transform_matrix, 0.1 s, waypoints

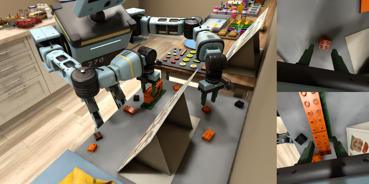R 388 97 80, 0 0 -100, 92 38 0, 48. L 620 281 60, -1 0 -100, -22 -97 1, 48. Base. Camera 1032 -372 652, -69 43 -58, 58 81 -8
right matrix: -0.380 0.925 0.004 0.388 0.925 0.380 0.001 0.097 0.000 0.004 -1.000 0.080; gripper: 0.048
left matrix: 0.975 -0.223 -0.007 0.620 -0.223 -0.975 -0.005 0.281 -0.006 0.006 -1.000 0.060; gripper: 0.048
base: 0.000 0.000 0.000

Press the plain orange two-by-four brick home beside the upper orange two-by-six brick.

right matrix: -0.381 0.925 0.004 0.388 0.925 0.381 0.002 0.097 0.000 0.004 -1.000 0.082
left matrix: 0.975 -0.223 -0.007 0.620 -0.223 -0.975 -0.005 0.282 -0.006 0.006 -1.000 0.060
